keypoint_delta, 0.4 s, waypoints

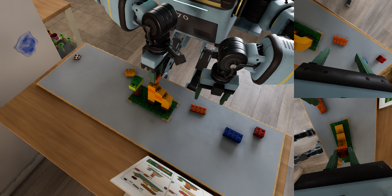R 34 479 427, -1 100 0, -54 0 -84, 30. L 233 545 376, 0 100 0, 97 0 -26, 80. Base. Camera 660, 1 82 57, 100 -1 0

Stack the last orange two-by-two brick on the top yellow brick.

R501507500484501476517501526 L500508500499499491503501506 B500500500
